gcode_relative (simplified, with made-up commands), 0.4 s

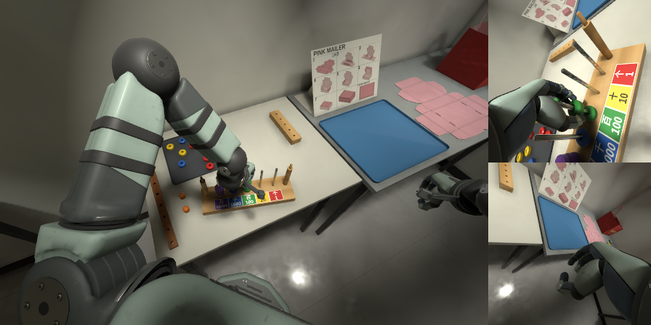R 478 -310 236, 0 1 -100, 99 -14 0, 9, tips 15 24 91, 15 55 91, 5 37 62, -9 34 55. L 453 138 91, 0 1 -100, -100 -1 0, 29, tips 12 -19 105, 20 -60 106, 5 -60 105, -8 -36 47. Base. Head 21 54. Camera 123 24 693, 54 21 -81, 35 -94 0

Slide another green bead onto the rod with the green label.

T2 G91 G1 X-0.2 Y0.2 Z-8.4 A0.0 B0.0 C0.0 S39.1
T2 M100 (thumb) -0.2 4.9 0.2
T2 M100 (index) 0.2 -6.1 0.1
T2 M100 (middle) 0.0 -4.4 0.2
T2 M100 (ring) 0.0 1.0 3.1
